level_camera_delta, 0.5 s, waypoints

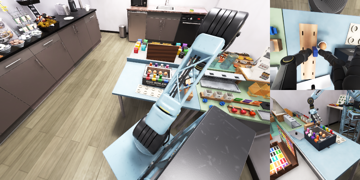R 506 698 642, -13 99 -11, -97 -10 24, 20, tips 0 -22 176, 30 124 157, 0 21 178, -30 118 162. Camera 1583, 0 77 64, 100 0 0

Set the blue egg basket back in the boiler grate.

R500500500500500500480t500505499i500497502m500491498r500505496
